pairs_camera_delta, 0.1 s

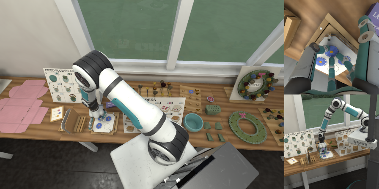R -322 178 961, -1 58 82, 96 23 -15, 28, tips 0 -22 146, 98 -32 140, 13 18 147, -13 18 147, -99 -32 140. Base. Camera 942, 0 -58 -82

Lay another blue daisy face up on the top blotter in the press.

position x=+1 y=+0 z=+1 grip=-15 thumb thumb_x=+0 thumb_y=+3 thumb_z=-1 index index_x=+3 index_y=-1 index_z=-1 middle middle_x=-2 middle_y=-3 middle_z=-2 ring ring_x=+1 ring_y=-2 ring_z=-1 little little_x=-3 little_y=-1 little_z=-2 | base forward=+0 left=+0 turn_left=+0.0
